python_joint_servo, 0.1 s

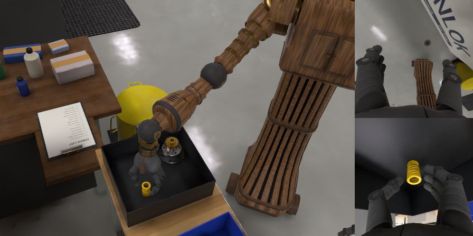R joints 51 24 37 -157 77 65, 729 -488 60, 27 6 -96, -9 99 3, 45, tips 0 -32 145, 23 30 146, 0 31 147, -23 30 147. L joints 50 0 59 0 -110 90, 699 237 138, 0 0 -100, 0 -100 0, 126, tips 0 76 145, 23 -74 147, 0 -74 147, -23 -74 147. Torso joints 877. Camera 1328 -206 1125, -65 -20 -73, -35 93 5
right.servo_j([0.893, 0.421, 0.650, -2.734, 1.346, 1.134])
right.gripper.move(0.045)
right.move_thumb(0.000, -0.032, 0.145)
right.move_index(0.023, 0.030, 0.146)
right.move_middle(0.000, 0.031, 0.147)
right.move_ring(-0.023, 0.030, 0.147)
left.servo_j([0.881, 0.000, 1.034, 0.000, -1.915, 1.571])
left.gripper.move(0.126)
left.move_thumb(0.000, 0.076, 0.145)
left.move_index(0.023, -0.074, 0.147)
left.move_middle(0.000, -0.074, 0.147)
left.move_ring(-0.023, -0.074, 0.147)
torso.move(0.877)

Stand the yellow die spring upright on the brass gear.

right.servo_j([0.892, 0.418, 0.630, -2.734, 1.324, 1.127])
right.gripper.move(0.025)
right.move_thumb(0.000, -0.024, 0.145)
right.move_index(0.023, 0.023, 0.146)
right.move_middle(0.000, 0.023, 0.147)
right.move_ring(-0.023, 0.023, 0.147)
left.servo_j([0.880, 0.000, 1.035, 0.000, -1.915, 1.571])
